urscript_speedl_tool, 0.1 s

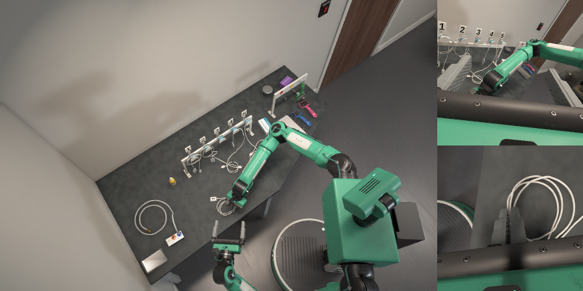R -26 1744 498, -24 91 -34, -82 -1 57, 4. L -32 1311 311, 13 7 99, 96 -26 -11, 110. Camera 2578, -5 88 47, 100 6 0

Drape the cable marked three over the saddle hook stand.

speedl(in_tool([0.056, 0.031, -0.210, 0.00, 0.00, 0.00]), a=5) # right
rq_move(244) # right
speedl(in_tool([0.000, 0.010, 0.001, 0.00, 0.00, 0.00]), a=5) # left
rq_move(0) # left
